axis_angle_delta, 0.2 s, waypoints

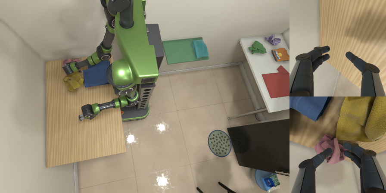R 550 -249 94, 30 -30 -91, 68 73 -1, 28, tips 0 -23 146, 12 22 147, -12 23 147. L 434 290 211, 61 8 -79, -78 -11 -62, 40, tips 0 29 146, 12 -28 147, -12 -28 147. Base. Camera 75 533 1524, -12 -27 -95, -99 14 9

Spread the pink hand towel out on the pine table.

right position: -0.3 -0.5 -0.4; rotation: -0.13 -0.28 -0.95 6.3; gripper: 2.8; thumb: 0.0 0.0 0.0; index: 0.0 0.0 0.0; middle: 0.0 0.0 0.0
left position: 0.0 0.0 0.0; rotation: 0.21 -0.98 -0.02 0.1; gripper: 4.0; thumb: 0.0 0.0 0.0; index: 0.0 0.0 0.0; middle: 0.0 0.0 0.0
base: 0.0 0.0 0.0
